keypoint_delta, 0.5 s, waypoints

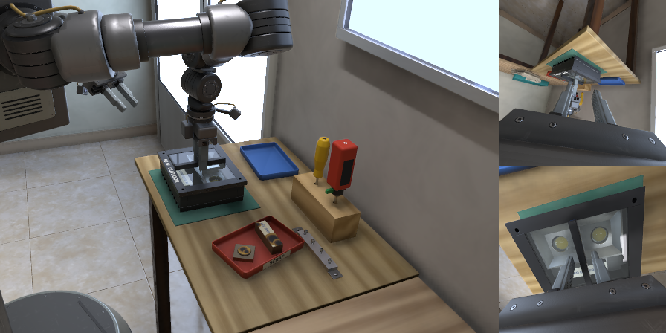R -90 585 1011, 0 100 0, 40 0 -92, 32. L -308 509 1173, 71 57 -42, 51 0 86, 36. Base. Camera 658, 3 50 86, 100 -6 0

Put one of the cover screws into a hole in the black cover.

R503482487502500499500500498 L500500500 B500500500
